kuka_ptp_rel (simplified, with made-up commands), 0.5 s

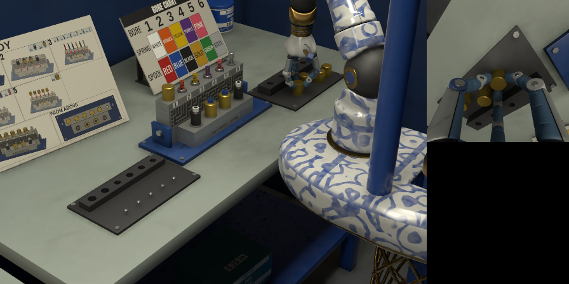R joints 25 37 -19 107 18 38 -72, 409 -286 46, 0 -1 -100, 95 31 0, 27, tips 0 -21 147, 19 11 147, -19 11 147. Torso joints 542. Base. Camera -531 1280 938, 54 -67 -52, -78 -62 -1

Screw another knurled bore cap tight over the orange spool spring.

PTP_REL {A1 0.34, A2 -2.96, A3 1.32, A4 0.51, A5 -3.04, A6 1.75, A7 -5.37}
GRIP(9.1)
SET_thumb({thumb_x 0.0, thumb_y 17.4, thumb_z -7.5})
SET_index({index_x -20.3, index_y -12.2, index_z -10.6})
SET_middle({middle_x 14.8, middle_y -8.6, middle_z -10.3})
